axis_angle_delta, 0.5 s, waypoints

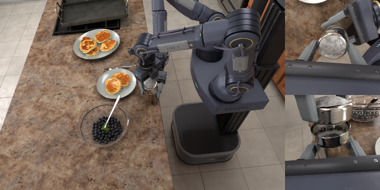R 438 159 43, 33 92 -21, 94 -34 0, 67. L 441 161 121, -5 -4 -100, -81 -58 6, 72. Camera 487 759 835, -1 -60 -80, -99 9 -5

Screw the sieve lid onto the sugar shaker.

right position: 0.0 0.0 0.0; gripper: 5.7
left position: -0.2 -0.9 -0.8; rotation: -0.28 0.28 -0.92 1.2; gripper: 6.2
